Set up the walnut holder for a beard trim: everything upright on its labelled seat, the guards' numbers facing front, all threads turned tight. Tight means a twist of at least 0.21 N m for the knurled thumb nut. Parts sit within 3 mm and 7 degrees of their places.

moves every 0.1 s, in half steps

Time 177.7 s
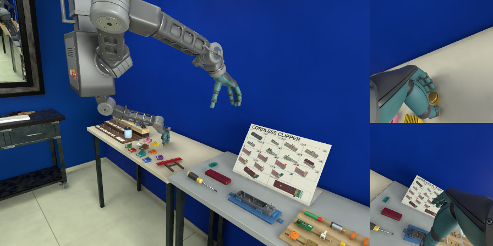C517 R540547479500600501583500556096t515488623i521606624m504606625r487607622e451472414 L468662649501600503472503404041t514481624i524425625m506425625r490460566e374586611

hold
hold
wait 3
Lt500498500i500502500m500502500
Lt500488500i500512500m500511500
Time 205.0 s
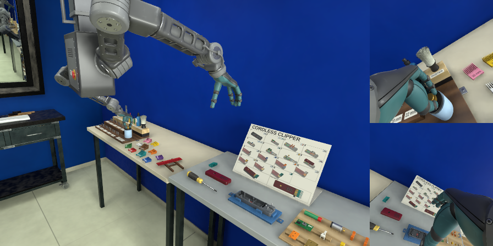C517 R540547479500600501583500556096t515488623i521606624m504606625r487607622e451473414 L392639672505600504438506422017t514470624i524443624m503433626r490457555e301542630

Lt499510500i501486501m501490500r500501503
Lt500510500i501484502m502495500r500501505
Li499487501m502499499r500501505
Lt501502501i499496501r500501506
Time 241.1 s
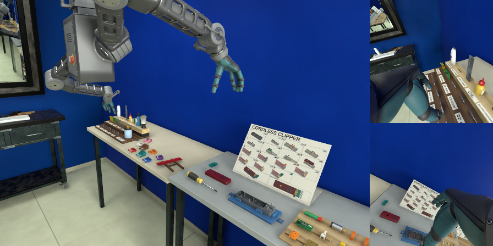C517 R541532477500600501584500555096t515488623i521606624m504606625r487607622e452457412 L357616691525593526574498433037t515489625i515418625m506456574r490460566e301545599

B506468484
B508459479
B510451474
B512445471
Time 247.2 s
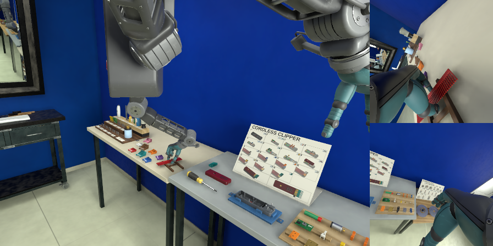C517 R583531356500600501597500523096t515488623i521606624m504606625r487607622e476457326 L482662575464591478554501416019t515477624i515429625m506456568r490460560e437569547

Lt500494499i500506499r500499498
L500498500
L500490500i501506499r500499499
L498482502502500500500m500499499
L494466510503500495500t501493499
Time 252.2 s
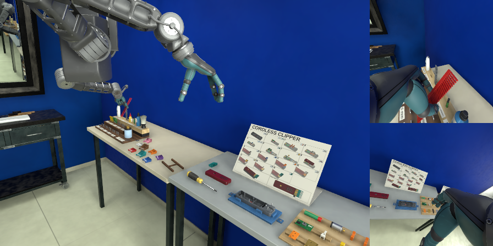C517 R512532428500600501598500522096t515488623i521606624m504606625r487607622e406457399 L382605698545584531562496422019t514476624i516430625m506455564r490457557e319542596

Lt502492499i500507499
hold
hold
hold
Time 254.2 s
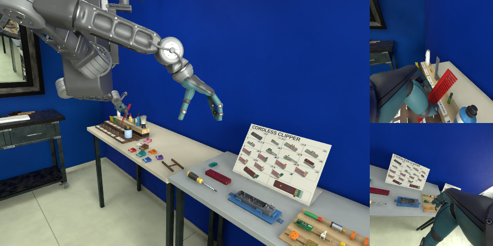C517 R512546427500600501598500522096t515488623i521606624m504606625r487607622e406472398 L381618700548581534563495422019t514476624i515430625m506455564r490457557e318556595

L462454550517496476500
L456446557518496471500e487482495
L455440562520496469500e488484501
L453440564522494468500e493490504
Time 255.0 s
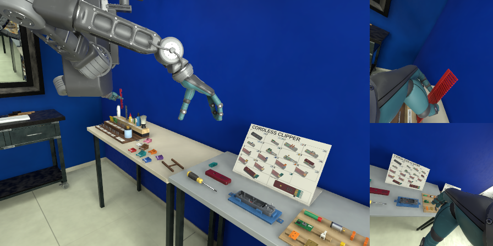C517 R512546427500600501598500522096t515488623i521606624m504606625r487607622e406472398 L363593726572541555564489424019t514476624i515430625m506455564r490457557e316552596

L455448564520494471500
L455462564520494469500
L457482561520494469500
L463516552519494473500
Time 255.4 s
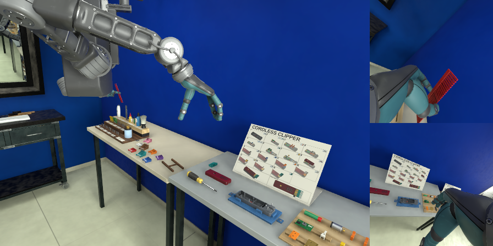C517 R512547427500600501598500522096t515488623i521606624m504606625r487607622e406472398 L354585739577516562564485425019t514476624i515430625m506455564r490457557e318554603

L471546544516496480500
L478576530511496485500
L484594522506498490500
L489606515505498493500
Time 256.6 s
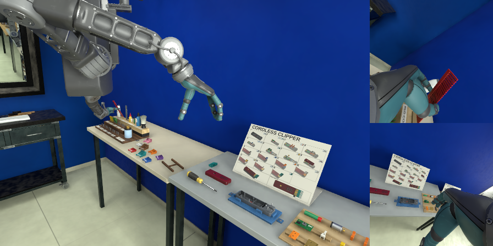C517 R512547427500600501598500522096t515488623i521606624m504606625r487607622e406472398 L349623748576500565564483425019t514476624i515430625m506455564r490457557e343569628

hold
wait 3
L500502498
L500502498500500498500
hold
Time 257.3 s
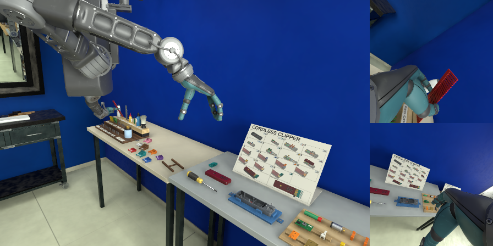C517 R512547427500600501598500522096t515488623i521606624m504606625r487607622e406472398 L348624747576500565564483425019t514476624i515430625m506455564r490457557e343569628

hold
hold
L502504502
L502508502
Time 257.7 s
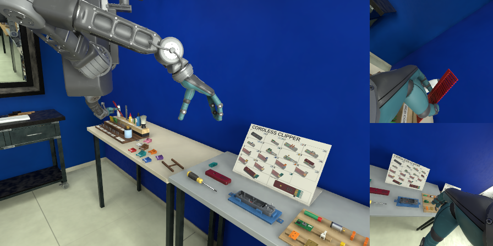C517 R512547427500600501598500522096t515488623i521606624m504606625r487607622e406472398 L349624748576500565564483425019t514476624i515430625m506455564r490457557e343569628

L502512502
L500512500
L500508500
L498506500
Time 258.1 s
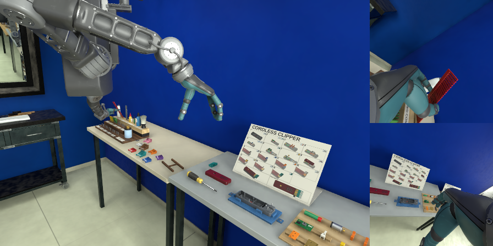C517 R512547427500600501598500522096t515488623i521606624m504606625r487607622e406472398 L349626748576500565564483425019t514476624i515430625m506455564r490457557e345569630

L495506497
L494506499
L498502502495500505500
L504496509490500510500
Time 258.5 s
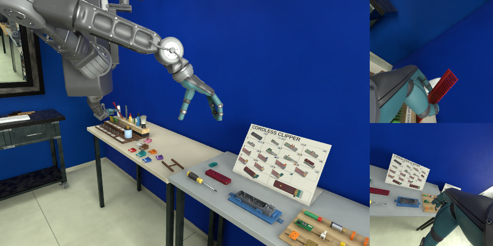C517 R513546427500600501598500522096t515488623i521606624m504606625r487607622e406472398 L349627748576503565564482425019t514476624i515430625m506455564r490457557e346569631

L504494509488500511500
L506496509490500510500
L509496510490500510500
L509496510490500510500
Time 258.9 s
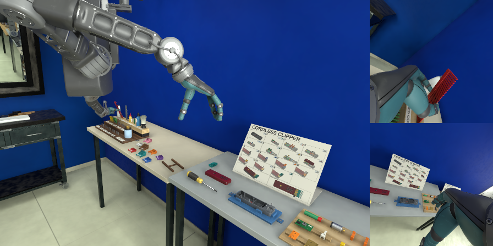C517 R512546427500600501598500522096t515488623i521606624m504606625r487607622e406472398 L350627750576514564565482427019t514476624i515430625m506455564r490457557e341567628

L509496510490498510500
L508498508491498512500
L510500506491500512500
L512500506493500514500
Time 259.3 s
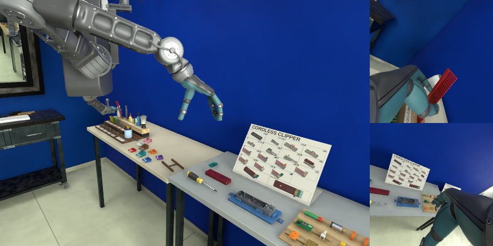C517 R512547427500600501598500522096t515488623i521606624m504606625r487607622e406472398 L352627752574524563567483428019t514476624i515430625m506455564r490457557e338566627

L512500506493500514500
L511502504495500513500
L511502502497500513500
L512502499499498513500t499492499
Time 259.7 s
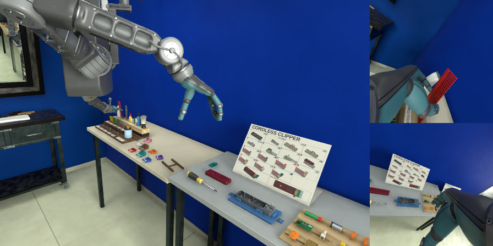C517 R512547427500600501598500522096t515488623i521606624m504606625r487607622e406472398 L354627752571533563569487429019t514476624i515430625m506455564r490457557e338566626

L514502499501498514500
L514504499501500514500
L512504499503500512500
L510504498503500512500
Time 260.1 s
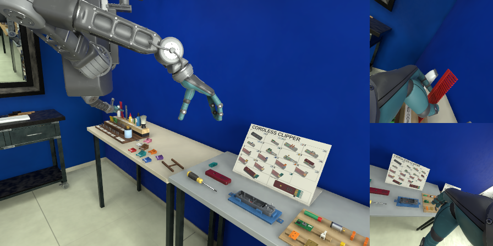C517 R512547427500600501598500522096t515488623i521606624m504606625r487607622e406472398 L356628752567539564571494429019t514477624i515430625m506455564r490457557e341570623

L509506496505500511500
L509508496505500511500
L508508498504502507500
L502510500503506503500
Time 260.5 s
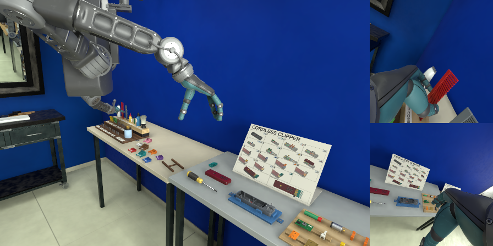C517 R513546427500600501598500522096t515488623i521606624m504606625r487607622e406472398 L358630751565542564570501429019t513476624i515430625m506455564r490457557e344573622

L497510503500510500500
L497510503500512500500
L498510502500508500500
L500512498
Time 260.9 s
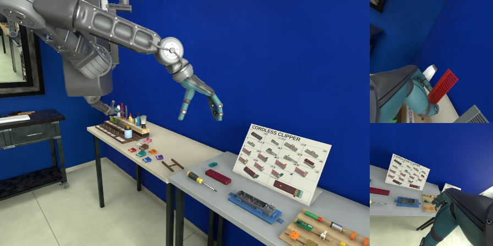C517 R512547427500600501598500522096t515488623i521606624m504606625r487607622e406472398 L358632751569541560565501424019t514477624i515430625m506455564r490457557e343570626

L500512498
L500512500
L500512500
L500508500
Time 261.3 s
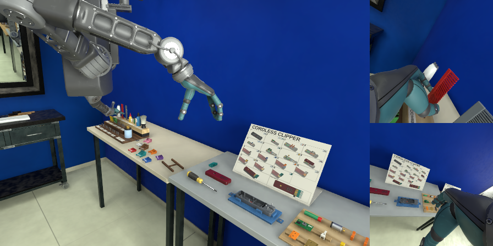C517 R512547427500600501598500522096t515488623i521606624m504606625r487607622e406472398 L358634751569541560565501424019t515477624i516430625m506455564r490457557e344570627

hold
hold
L500500498
hold
L500502500
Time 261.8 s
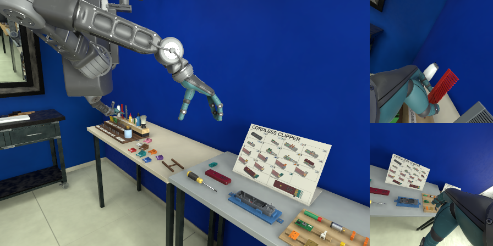C517 R512547427500600501598500522096t515488623i521606624m504606625r487607622e406472398 L357634751569541560565501424019t514477624i516430625m506455564r490457557e344570627

hold
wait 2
Lt499493498i501505499
L500504498t499497500i500502500
L502506498t500501500i500499500
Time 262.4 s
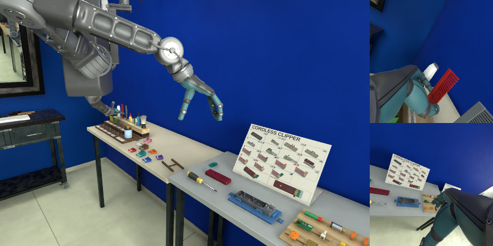C517 R512547427500600501598500522096t515488623i521606624m504606625r487607622e406472398 L358634751569541560565501424019t515477624i516430625m506455564r490457557e344570627

Lt500503500i500497500
Lt500505500i500496500
Lt500511500i500489500m500501504r500501503
Lm500501507r500501505
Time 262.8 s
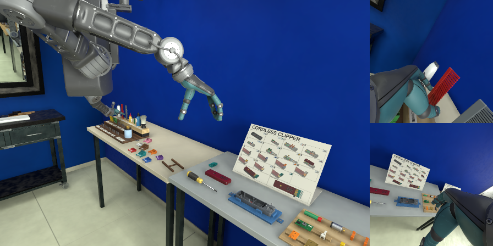C517 R512547427500600501598500522096t515488623i521606624m504606625r487607622e406472398 L358635751569542560565501424026t514481624i516426625m506455564r490457557e345570627

Lm500501507r500501505
Li499498500m500500505r500501505
Lm500500504r500501504
Lr500501503
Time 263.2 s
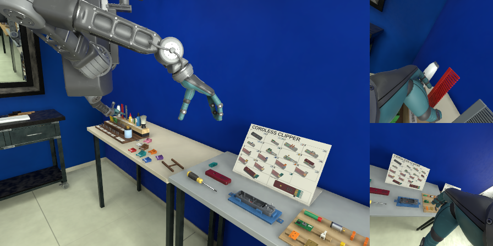C517 R512546427500600501598500522096t515488623i521606624m504606625r487607622e406472398 L358635751569542560565501424037t514490624i515417625m506457573r490459564e345570627

hold
hold
L495498497
L492494492
L483488481
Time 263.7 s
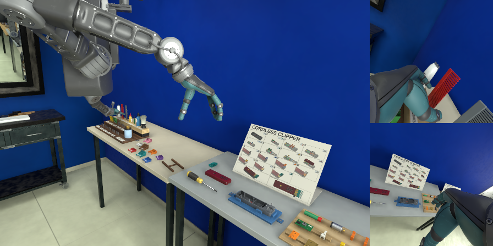C517 R512546427500600501598500522096t515488623i521606624m504606625r487607622e406472398 L357634751569542560565501424038t515490624i515417625m506457574r490460566e344570626

L478478474
L479460472498502502500
L490440476497502503500
L503420479497502505500
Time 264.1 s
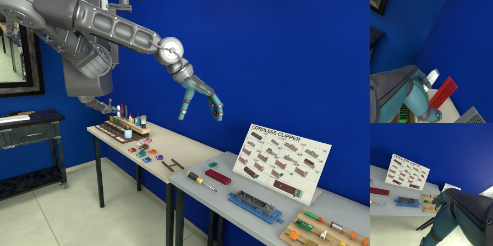C517 R512547427500600501598500522096t515488623i521606624m504606625r487607622e406472398 L353626745568543559565501424038t515490624i515417625m506457574r490460566e334567618

L510408479497502507500
L519410475496502509500
L526422469492504512500
L539448454489506517500
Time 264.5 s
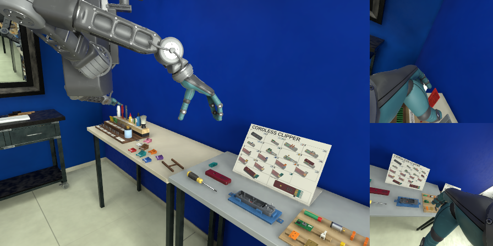C517 R512547427500600501598500522096t515488623i521606624m504606625r487607622e406472398 L357608740566550556564503423038t515490624i515417625m506457574r490460566e324560609

L546472440487508523500e466466469
L554496430484508528500e475474471
L557508427482508531500e489492470
L561518427482508531500e500506471
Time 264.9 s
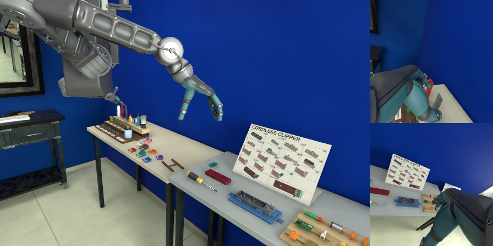C517 R512547427500600501598500522096t515488623i521606624m504606625r487607622e406472398 L366606726557568547559506420038t515490624i515417625m506457574r490460566e319556602

L563528426482508529500
L559536427482508529500
L559540427482510531500
L558542429482508531500e507508503
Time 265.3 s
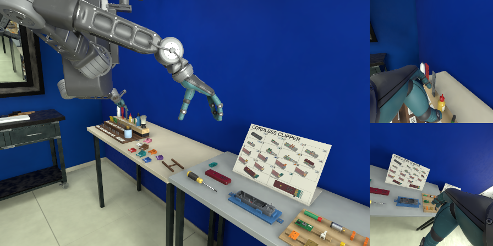C517 R512547427500600501598500522096t515488623i521606624m504606625r487607622e406472398 L378614710542583535553509416038t515490624i515417625m506457574r490460566e320558598

L554540432484508528500e509510510
L543532447486506522500e509510510
L529522465491504514500e508508508
L516510482494502508500
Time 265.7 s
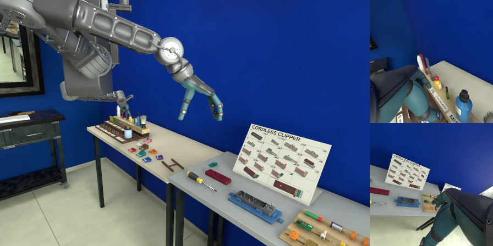C517 R512546427500600501598500522096t515488623i521606624m504606625r487607622e406472398 L387621699529592526549509413038t515490624i515417625m506457574r490460566e322560600

hold
hold
hold
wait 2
L498500502
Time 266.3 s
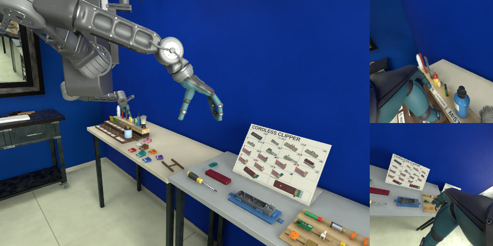C517 R512547427500600501598500522096t515488623i521606624m504606625r487607622e406472398 L388621698528593524548508413038t515490624i515417625m506457574r490460566e322560601

hold
hold
hold
B501499501
B503494504
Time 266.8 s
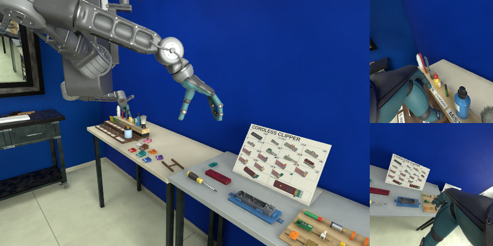C517 R513547427500600501598500522096t515488623i521606624m504606625r487607622e406472398 L387621698528593525548508413038t515490624i515417625m506457574r490460566e322560601

B508486509
B514476514
B519467519
B523460524
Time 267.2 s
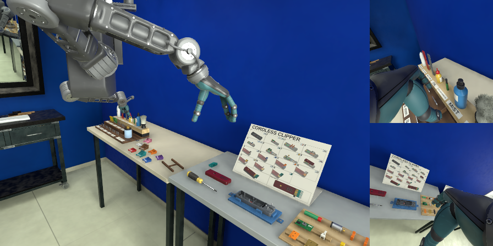C517 R525547424500600501596500526096t515488623i521606624m504606625r487607622e418472392 L388621688527593526552508415038t515490624i515417625m506457574r490460566e326560591

B526453528
B528447532
B529442534
B529437536
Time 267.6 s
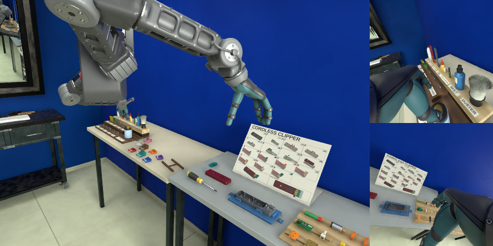C517 R552547418500600501594500535096t515488623i521606624m504606625r487607622e446472377 L390621669525593528560508420038t515490624i515417625m506457574r490460566e337560567

B529434537
B528434538
L502500502 B525434537
B522436535
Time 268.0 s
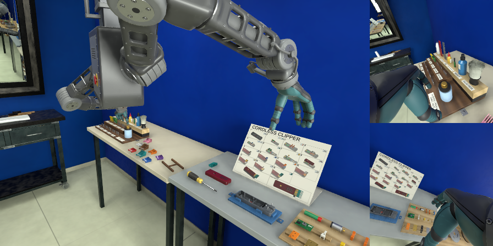C517 R580547412499600501589500545096t515488623i521606624m504606625r487607622e480472360 L393621644522593531568508427038t515490624i515417625m506457574r490460566e352560537

B519439533
B516444530
B513451527
B510459523
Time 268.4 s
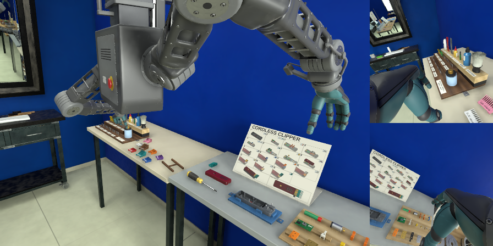C517 R602546407500600501585500553096t515488623i521606624m504606625r487607622e508472347 L396621622519593532574508433038t515490624i515417625m506457574r490460566e364560512

B507467518
B505476513
B503486508
hold
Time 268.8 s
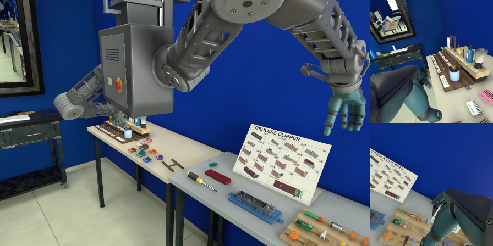C517 R610546406500600501583500555096t515488623i521606624m504606625r487607622e521472341 L397621614518593533576508436038t515490624i515417625m506457574r490460566e370560500

hold
hold
hold
hold
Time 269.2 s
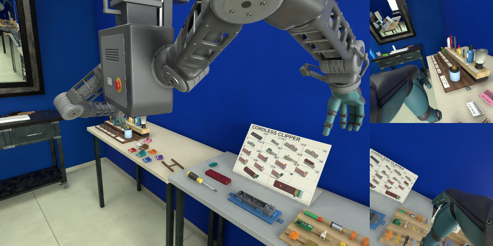C517 R610547406500600501583500555096t515488623i521606624m504606625r487607622e521472341 L396621614518593533576508436038t515490624i515417625m506457574r490460566e370560500

hold
L511506493497502503500
L526514486492502508500
L548524475485504514500
L566534465479506517500e514522527
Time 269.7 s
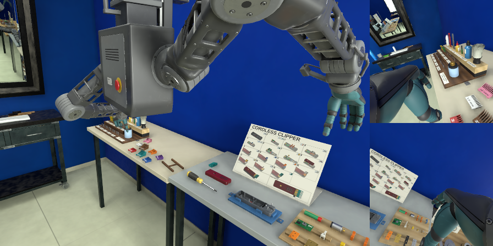C517 R610547406500600501583500555096t515488623i521606624m504606625r487607622e521472341 L401624611513595527575509434038t515490624i515417625m506457574r490460566e371562502

L578542456474508520500e519528537
L582544455472508523500e526534543
L582544455472508523500e535538545
L582546455472508523500e543540546
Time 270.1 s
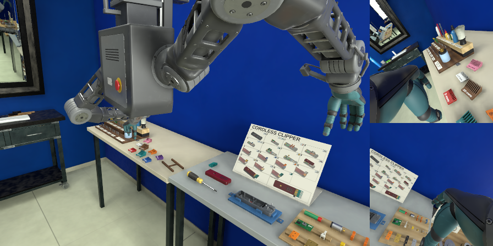C517 R610546406500600501583500555096t515488623i521606624m504606625r487607622e521472341 L417633601499600509570507429038t515490624i515417625m506457574r490460566e377569510

L582546453472508523500e551544546
L584546454472506523500e560546546
L583546452472506523500e567544542
L582546455472508523500
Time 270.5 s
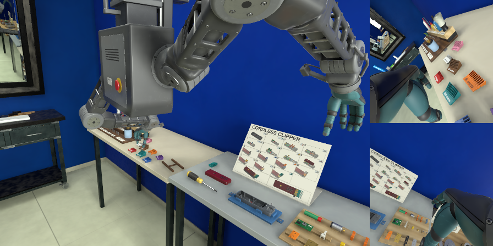C517 R610547406500600501583500555096t515488623i521606624m504606625r487607622e521472341 L434643590483598490565504424038t515490624i515417625m506457574r490460566e389578519

L571548459475506518500
L558548468481504515500
L536538479488504509500
L518526490493502504500
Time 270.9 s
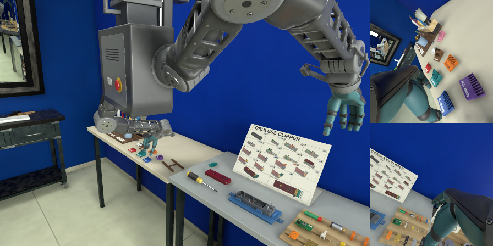C517 R610546406500600501583500555096t515488623i521606624m504606625r487607622e521472341 L446652583471593478562501422038t515490624i515417625m506457574r490460566e402584523

L503514497
L500506500500500500500
hold
hold
